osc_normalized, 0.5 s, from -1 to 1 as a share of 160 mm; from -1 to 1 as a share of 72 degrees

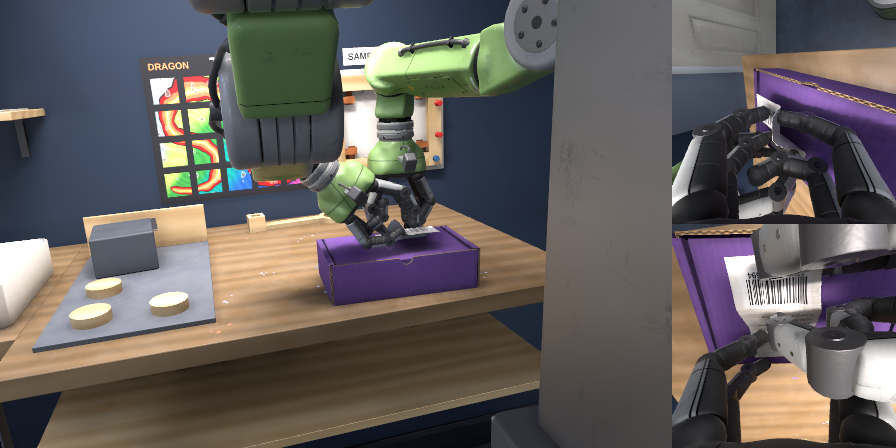R 580 -13 80, 1 0 -100, 0 100 0, 33, tips 19 -25 147, 18 24 147, -18 24 147, -18 -24 147. L 516 4 91, 7 -74 -67, -6 67 -74, 7, tips 18 0 133, 18 -24 143, -18 -25 146, -18 -22 97. Base. Camera -234 226 320, 95 -16 -26, -18 -98 -6

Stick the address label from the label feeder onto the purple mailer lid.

[0.000, 0.000, 0.000, 0.000, 0.000, 0.000, 0.45, 0.000, 0.000, 0.000, 0.000, 0.000, 0.000, 0.000, 0.007, 0.001, 0.000, 0.000, 0.000, 0.006, 0.007, -0.002, 0.000, 0.000, 0.000, 0.63, 0.005, 0.100, 0.042, 0.000, 0.000, 0.000, 0.000, 0.000, 0.000, 0.000, 0.000, 0.000, 0.000, 0.000, 0.000]
